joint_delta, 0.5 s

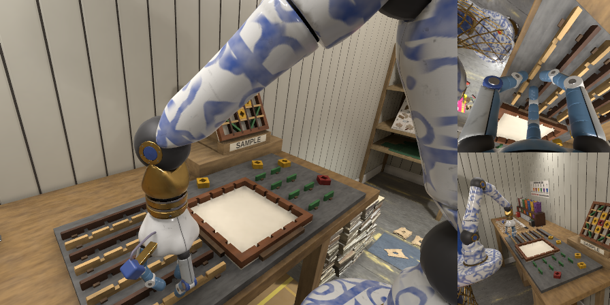R joints -44 19 2 116 -1 46 35, 337 285 70, -1 -1 -100, 98 19 -1, 24, tips 0 -20 147, 17 10 146, -17 10 146. Torso joints 519. Base. Camera 15 383 452, 78 -48 -39, -51 -86 4

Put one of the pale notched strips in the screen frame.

R498506498508500482511501i500500500m500500500
